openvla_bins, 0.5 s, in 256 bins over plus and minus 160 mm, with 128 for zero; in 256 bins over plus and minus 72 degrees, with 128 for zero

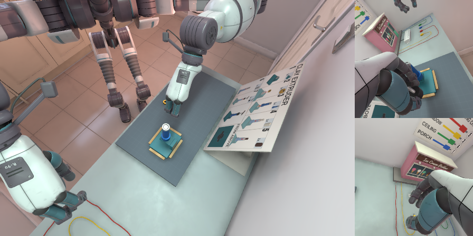R -242 157 386, -6 47 88, 48 79 -39, 32, tips 21 32 153, 34 84 155, 9 85 155. L -5 -46 620, -5 47 88, 29 -84 46, 24, tips 22 -35 153, 34 -81 154, 9 -80 155. Camera 689, 6 -47 -88

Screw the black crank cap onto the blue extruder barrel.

128 128 128 128 128 128 68 128 128 128 128 128 128 128 128 128 120 135 79 124 157 182 21 128 128 128 128 128 128 128 128 128
